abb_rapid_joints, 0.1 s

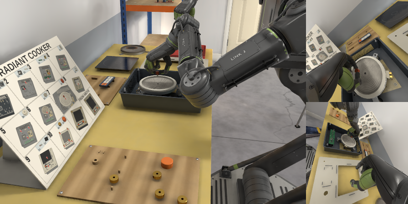R joints 80 88 -74 116 111 -64 -33, 384 -326 197, 0 -1 -100, 54 84 0, 23, tips 15 20 125, 15 74 126, 6 43 74, -10 40 66, -21 40 59. L joints 52 11 -65 108 18 -106 72, 461 -11 90, 0 1 -100, -100 -8 0, 3, tips 17 -34 106, 19 -58 108, 6 -45 63, -11 -43 56, -22 -42 51. Torso joints 352. Base. Camera 293 965 506, 16 -87 -47, -98 -18 0
T_ROB_R: MoveAbsJ [80.0,88.0,-73.8,115.6,111.3,-63.9,-33.4], vmax, fine, tool0;
T_ROB_R: g_MoveTo 23.3;
T_ROB_R: Set_thumb [15.2,20.4,124.5];
T_ROB_R: Set_index [15.4,74.1,125.8];
T_ROB_R: Set_middle [5.8,43.3,74.3];
T_ROB_R: Set_ring [-9.7,40.0,65.6];
T_ROB_R: Set_little [-21.4,39.5,59.0];
T_ROB_L: MoveAbsJ [52.2,11.1,-64.6,107.6,17.6,-106.3,71.5], vmax, fine, tool0;
T_ROB_L: g_MoveTo 2.6;
T_ROB_L: Set_thumb [17.5,-33.9,106.0];
T_ROB_L: Set_index [18.7,-58.0,107.7];
T_ROB_L: Set_middle [6.4,-45.1,62.6];
T_ROB_L: Set_ring [-10.5,-43.3,55.6];
T_ROB_L: Set_little [-22.1,-42.0,50.7];
Set_torso [351.7];
Set_base [0.0,0.0,0.0];

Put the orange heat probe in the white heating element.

T_ROB_R: MoveAbsJ [80.0,88.0,-73.7,115.6,111.3,-63.9,-33.3], vmax, fine, tool0;
T_ROB_R: g_MoveTo 23.0;
T_ROB_R: Set_thumb [15.4,20.3,124.5];
T_ROB_R: Set_index [15.3,73.7,125.8];
T_ROB_R: Set_middle [5.7,43.5,74.6];
T_ROB_R: Set_ring [-9.7,39.9,65.6];
T_ROB_R: Set_little [-21.2,39.5,59.0];
T_ROB_L: MoveAbsJ [51.2,10.9,-67.7,105.5,16.3,-103.5,74.1], vmax, fine, tool0;
T_ROB_L: g_MoveTo 0.6;
T_ROB_L: Set_thumb [17.9,-37.4,104.0];
T_ROB_L: Set_index [19.4,-53.4,105.6];
T_ROB_L: Set_middle [6.4,-44.3,63.2];
T_ROB_L: Set_ring [-10.8,-43.7,55.4];
T_ROB_L: Set_little [-21.7,-42.0,50.7];
